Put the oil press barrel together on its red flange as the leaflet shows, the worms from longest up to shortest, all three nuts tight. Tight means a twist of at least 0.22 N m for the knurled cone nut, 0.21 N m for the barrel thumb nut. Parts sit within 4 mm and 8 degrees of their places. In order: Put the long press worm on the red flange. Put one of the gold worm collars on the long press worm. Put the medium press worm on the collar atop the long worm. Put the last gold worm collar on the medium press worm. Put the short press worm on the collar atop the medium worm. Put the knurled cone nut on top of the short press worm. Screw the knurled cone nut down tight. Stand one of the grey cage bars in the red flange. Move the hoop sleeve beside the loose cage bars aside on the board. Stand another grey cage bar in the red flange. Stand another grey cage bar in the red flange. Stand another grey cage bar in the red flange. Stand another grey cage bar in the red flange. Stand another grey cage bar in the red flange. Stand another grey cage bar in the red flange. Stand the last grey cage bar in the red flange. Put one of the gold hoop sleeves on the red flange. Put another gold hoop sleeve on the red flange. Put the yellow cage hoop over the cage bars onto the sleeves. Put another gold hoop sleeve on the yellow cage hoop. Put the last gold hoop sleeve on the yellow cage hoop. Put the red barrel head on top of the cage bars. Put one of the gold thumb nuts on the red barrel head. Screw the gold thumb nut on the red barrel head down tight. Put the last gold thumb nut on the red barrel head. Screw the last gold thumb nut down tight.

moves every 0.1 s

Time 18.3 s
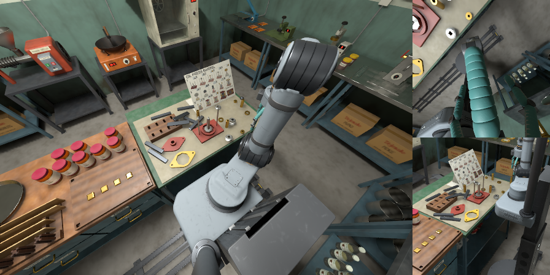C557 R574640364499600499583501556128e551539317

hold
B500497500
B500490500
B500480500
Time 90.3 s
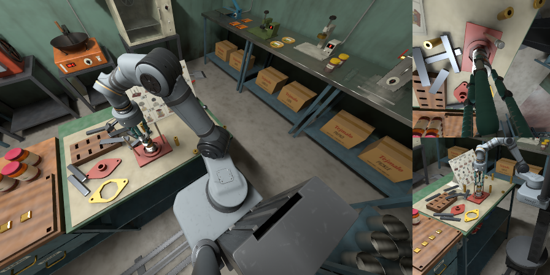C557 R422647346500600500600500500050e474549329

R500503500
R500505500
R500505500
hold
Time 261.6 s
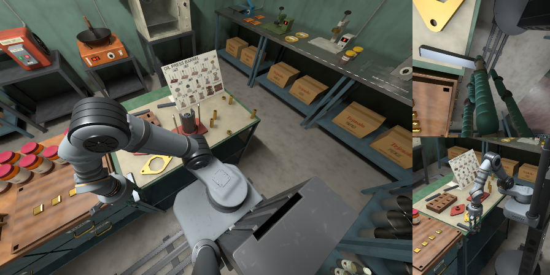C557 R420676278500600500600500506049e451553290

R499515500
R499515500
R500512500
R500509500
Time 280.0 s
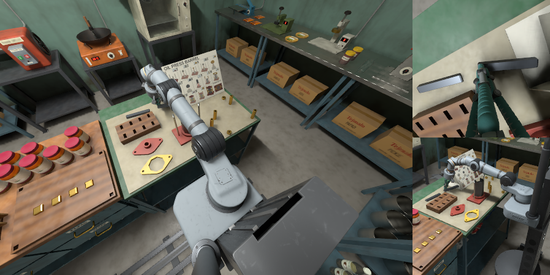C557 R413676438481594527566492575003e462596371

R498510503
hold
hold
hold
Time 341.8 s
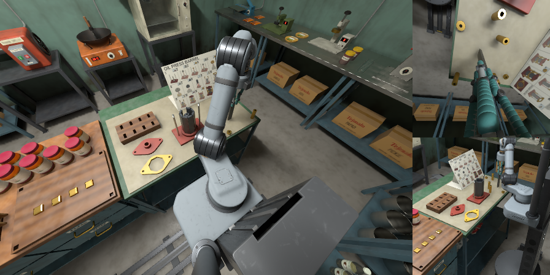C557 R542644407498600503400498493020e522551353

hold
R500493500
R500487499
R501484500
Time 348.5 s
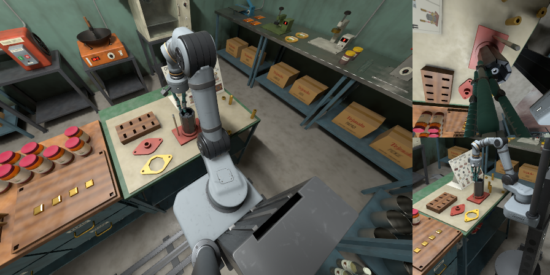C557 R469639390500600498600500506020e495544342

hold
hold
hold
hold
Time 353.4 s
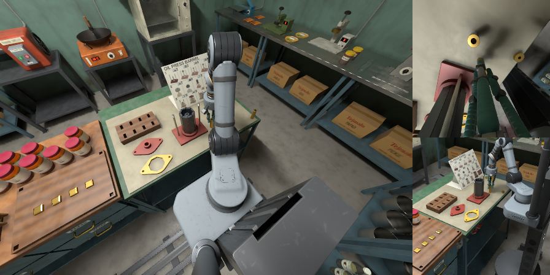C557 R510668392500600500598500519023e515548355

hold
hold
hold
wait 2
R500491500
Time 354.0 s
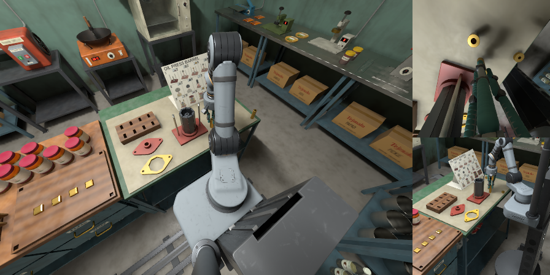C557 R510668392500600500598500519022e515548355

R501482500
R501470500
R499461499499500500500
R494454493499499500500
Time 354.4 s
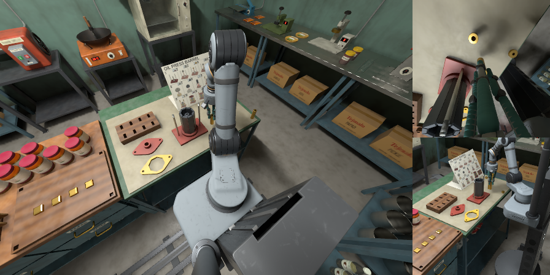C557 R510656392500600500598500519022e516544347

R488453485
R479458475500498500500
R472465468499497500500
R469471463499497500500
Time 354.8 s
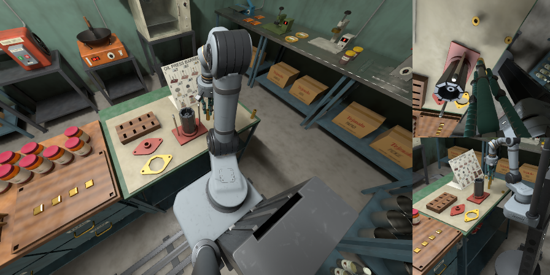C557 R503638383500600500598500522022e515539330

R467473461499498500500
R466474461499498500500
R464474465499497500500
R460472476498497500500
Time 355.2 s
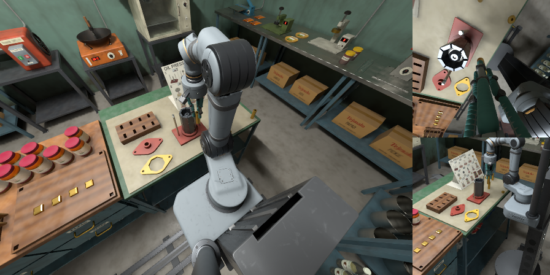C557 R489626367500600501597500525022e513538314

R457470490498497501500
R457471507499497501500
R459474520
R464479524499498500500
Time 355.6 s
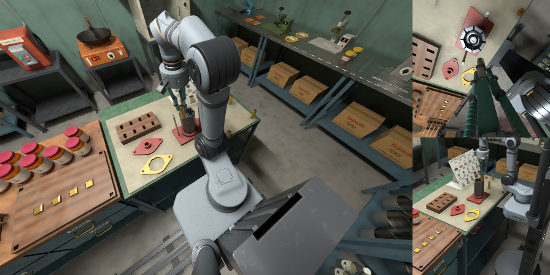C557 R471614368500600499596500529022e504538319

R470485523500497501500
R479493517
R488499510
R494500504
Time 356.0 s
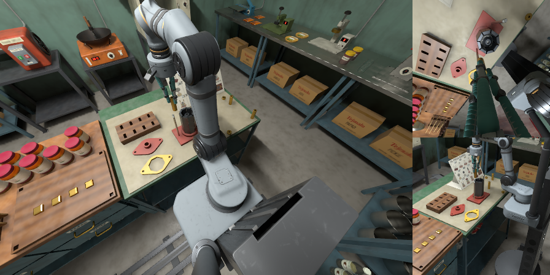C557 R461610375500600498595501531022e497540328

R497500502
hold
hold
hold
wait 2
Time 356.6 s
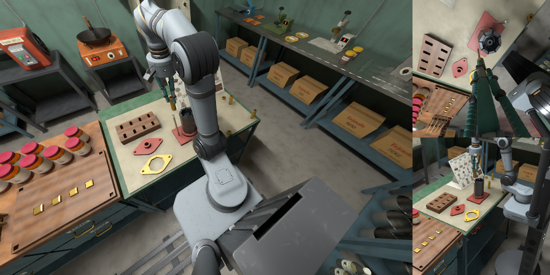C557 R461610375499600499595501531022e496540328

R500500500499500500500
R500502500496500501500
R500504500494500503500
R501505500494500504500
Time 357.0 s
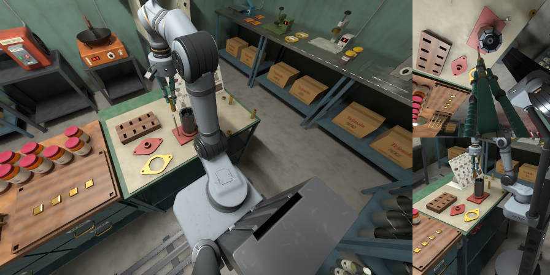C557 R461612375497600493595506531022e496541331

R501505500495500503500
R500504499495500503500
R500505500495500503500
R501505500494500503500
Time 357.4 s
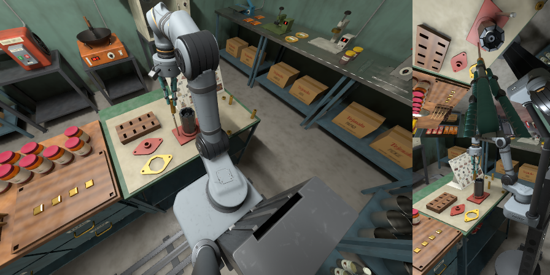C557 R461614375492599485594512531022e497542335

R501504499495500502500
R500504499496501502500
R499503497
R498501496
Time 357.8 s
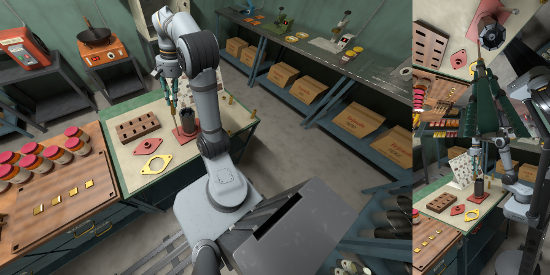C557 R461616375490597480594516529022e497543338

R497500495501499500500
R497501495501499499500
R498501495503500498500
R498501495505500498500
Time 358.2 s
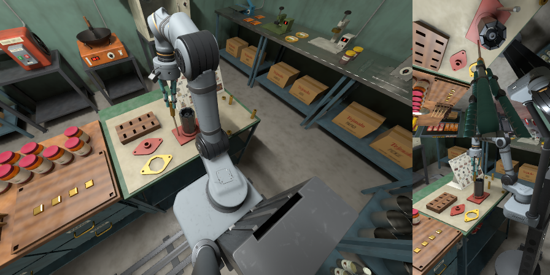C557 R460616373492598483594513530022e497542334

R498501495506500497500
R499502497507500496500
R499504499507500496500
R500504500506500497500
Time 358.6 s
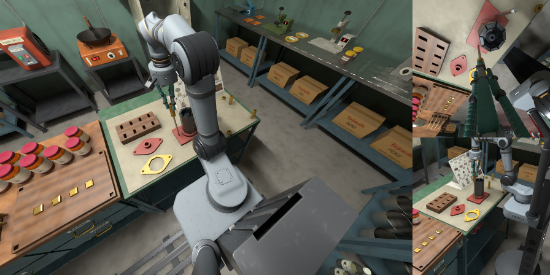C557 R459618372497600495595504531022e496540328

R501504501504500498500
R502504502
R501505502
R501504500502500499500
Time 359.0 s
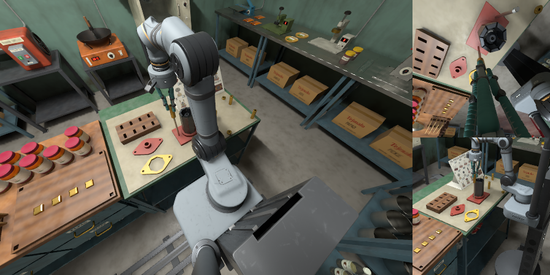C557 R459620371498600497595503531022e496540327

R500503499503500499500
R499502498503500499500
R499502498
hold
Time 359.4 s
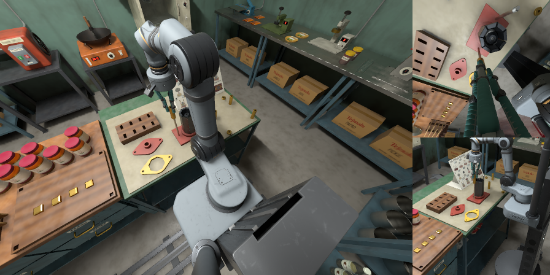C557 R459621370500600500595500531022e496539324

hold
hold
R500509499
R500520500
R500530500
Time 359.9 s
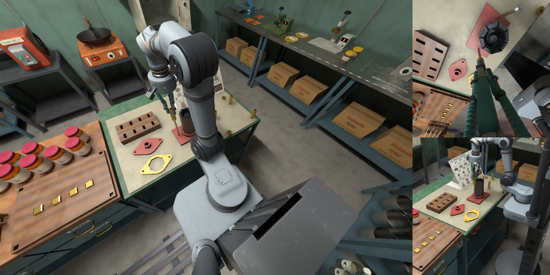C557 R459626370500600500595500531022e495540325

R500536500
R500539500
R500540500
R500540500
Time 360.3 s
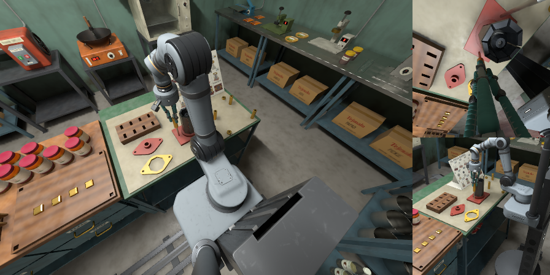C557 R459643370500600500595500531022e491541329

R500539500
R500535500501499500500
R499530500
R499520500
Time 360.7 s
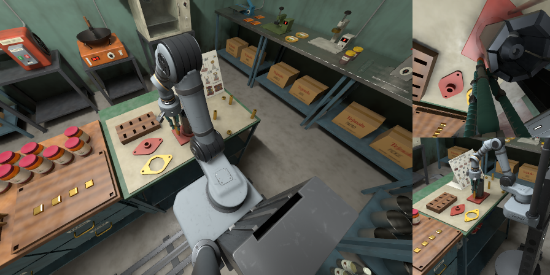C557 R459659370500600501595500532022e486544336

R499512500
R500508500
R500506500
R500503500
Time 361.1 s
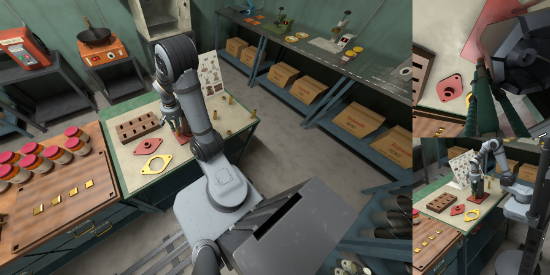C557 R459663370500600501595500532022e484545338

hold
hold
R499501500500500501515
R499501500500500501511
hold
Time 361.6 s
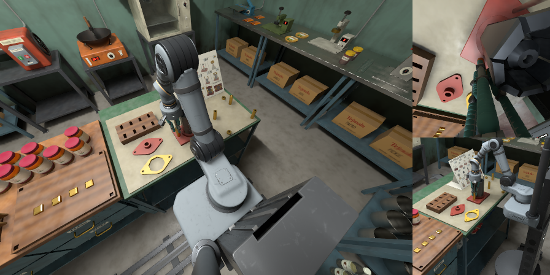C557 R459663371499600501595501532024e484545339

hold
hold
hold
hold
R500499500
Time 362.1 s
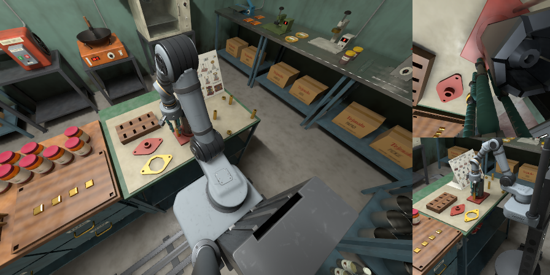C557 R459664370499600501595501532033e484545339

R501494500
R501487500
R500477500
R500466500
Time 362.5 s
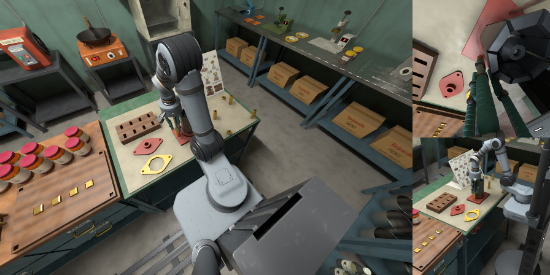C557 R459656370499600501595501532033e486544335

R500457500500501499500
R501451500
R500448499e517494485
R500448499
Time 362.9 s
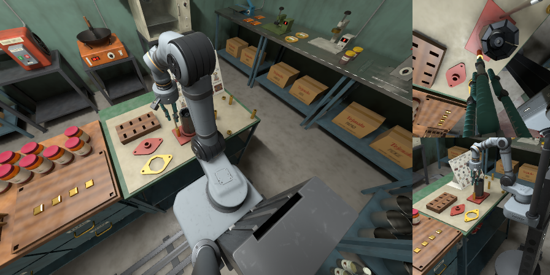C557 R459634370499600502595500531033e494540327

R503457510
R506474529
R509492546499500499503
R511505556499500499503
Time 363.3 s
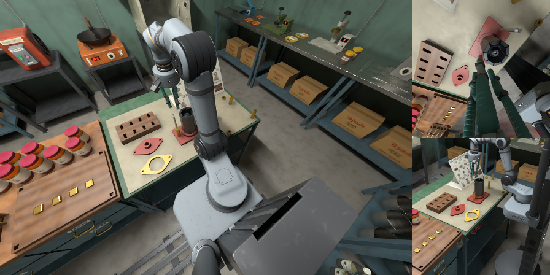C557 R461625384500600501595500531034e495541332

R517511557
R524513553
R535514545
R546514536
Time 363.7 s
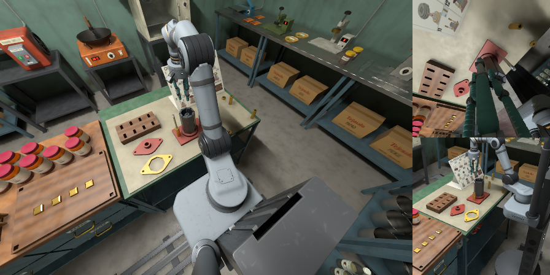C557 R470630403500600500595500531036e495548350

R554513525501500501503
R558513516
R558512511501500500500
R558512509
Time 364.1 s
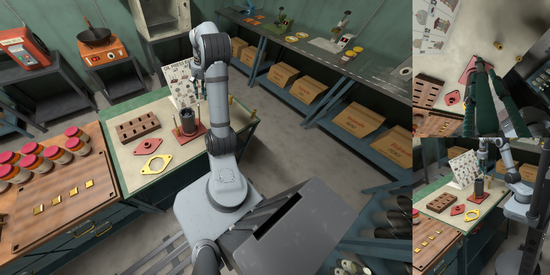C557 R497636412499600500595501531039e508549355

R555516509
R553524509
R542531508500500499503
R527536505
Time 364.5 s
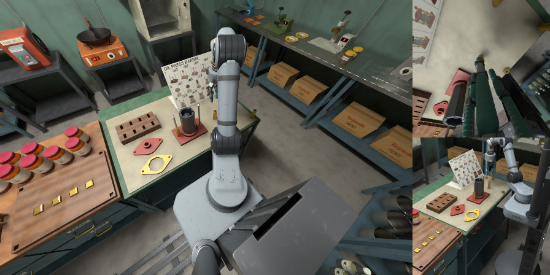C557 R517648416499600500595501532042e519551360

R513533502
R505525501500500500500
R501514500
R500506500
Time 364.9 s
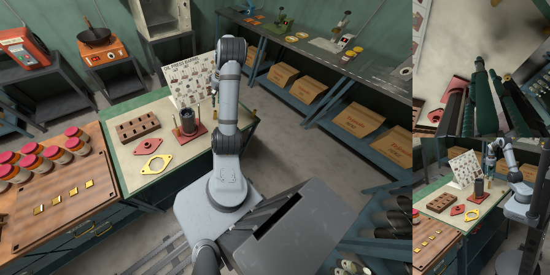C557 R520657416499600500595501532042e521555364

hold
hold
hold
hold
R496503494
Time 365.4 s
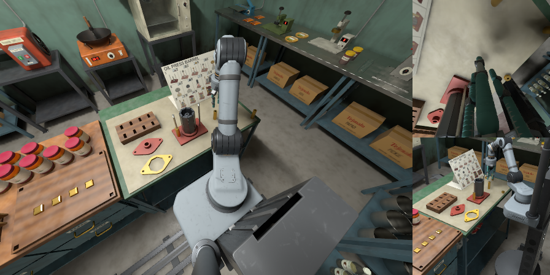C557 R520657416499600500595501531042e521555364

R491507488
R489512486
R491516487500500499500
R495517493
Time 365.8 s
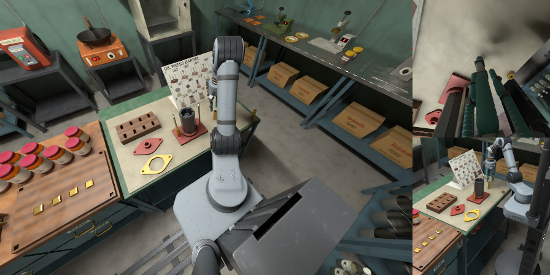C557 R516662411500600500595500531042e518553363

R498516498
R500512500
R501508500
hold
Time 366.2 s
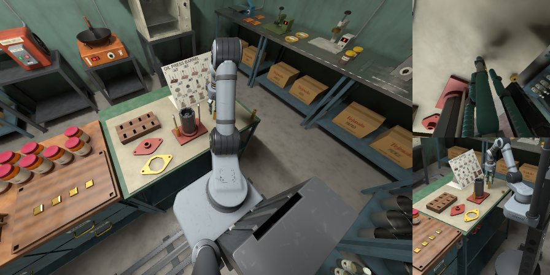C557 R516667410500600500595500531042e518555365

R500501499
hold
R500500500500500500472
hold
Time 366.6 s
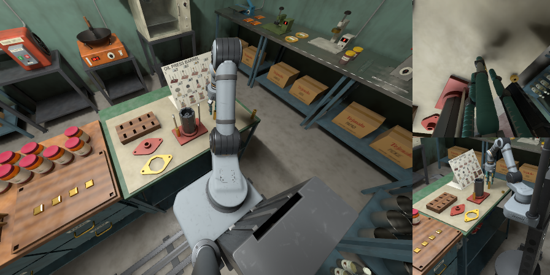C557 R516668410500600500595500531040e518555365

hold
hold
hold
hold
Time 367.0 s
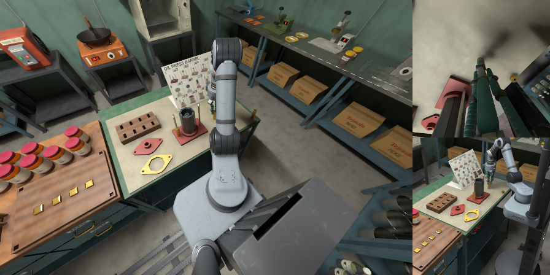C557 R516668410500600500595500531023e518555365

hold
hold
hold
hold
R500491500
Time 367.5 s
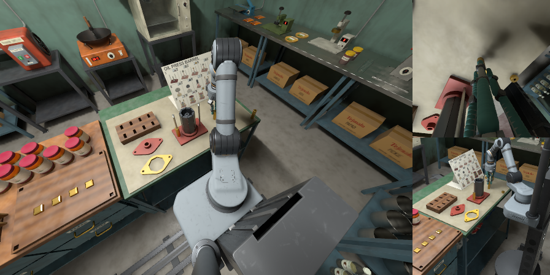C557 R516668410500600500595500531022e518555365

R500480500500501501500
R500467500500503501500
R499456499500504500500
R494449495500506500500
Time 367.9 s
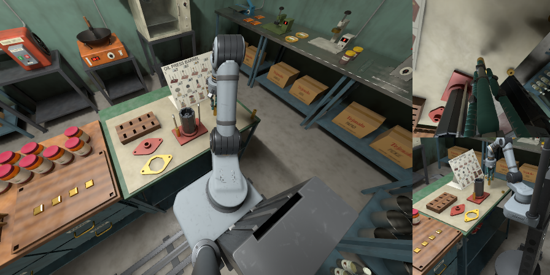C557 R516654410499600500596500528022e518551359

R488446491500509500500
R482446487499514500500
R477448483499517500500
R473451481499518500500
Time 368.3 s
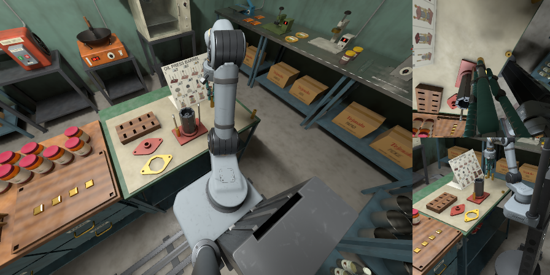C557 R509631405499600500600501509022e515544347

R472453480499518500500
R474458482499519500500
R477465485499518501500
R483478489499511501500
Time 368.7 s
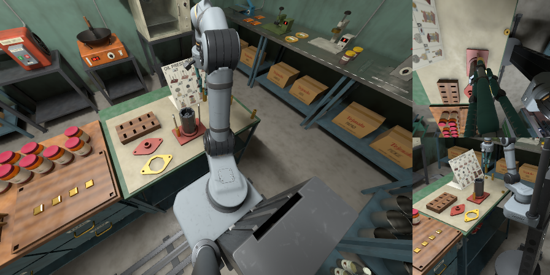C557 R498613397499600500598501482022e510542339

R489489492
R494496496
hold
hold
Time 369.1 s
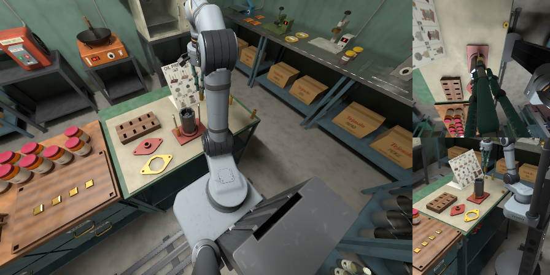C557 R495610395499600499598501479022e509541338

hold
hold
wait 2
R500500500499500501500
R500502500498500503500
